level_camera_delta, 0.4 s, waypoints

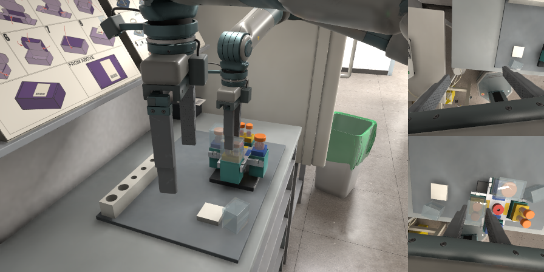R 69 418 795, -1 100 0, 39 1 92, 43. L -43 254 429, 0 100 0, 16 0 99, 128. Base. Camera 1484, -1 45 89, 100 2 0

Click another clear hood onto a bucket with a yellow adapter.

R500500500500500499514 L499501501500500500500 B500500500
